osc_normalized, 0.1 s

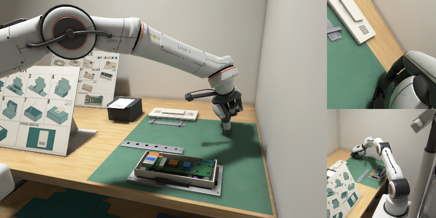R 637 -630 806, 5 -28 -96, 100 9 2, 10, tips 24 44 155, 25 88 157, 9 61 94, -14 57 84, -30 58 76. Base. Camera -175 -573 1199, 91 21 -36, 21 -98 -4

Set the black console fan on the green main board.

[0.000, 0.001, 0.007, 0.000, 0.000, 0.000, 1.00, 0.000, 0.000, 0.000, 0.000, 0.000, 0.000, 0.000, 0.007, -0.009, 0.000, 0.001, -0.008, -0.003, 0.005, -0.012, 0.000, 0.000, 0.000]
